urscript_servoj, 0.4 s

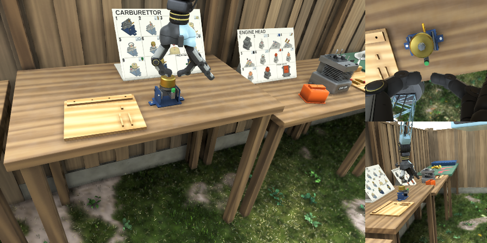R joints 26 71 -9 78 17 32 55, 711 -402 141, 1 0 -100, -14 -99 0, 16, tips 0 -21 158, 30 125 157, 0 19 160, -30 122 159. Torso joints 903. Camera -36 -156 503, 76 -30 -58, -31 -95 9
servoj([0.4587, 1.2386, -0.1537, 1.3608, 0.2918, 0.5560, 0.9540])
rq_move(227)
set_thumb([0.000, -0.021, 0.158])
set_index([0.030, 0.125, 0.157])
set_middle([0.000, 0.019, 0.160])
set_ring([-0.030, 0.122, 0.159])
set_torso([0.903])

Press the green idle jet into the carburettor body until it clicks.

servoj([0.4528, 1.1027, -0.1528, 1.5411, 0.2935, 0.5172, 0.9327])
set_middle([0.000, 0.020, 0.161])
set_ring([-0.030, 0.126, 0.156])
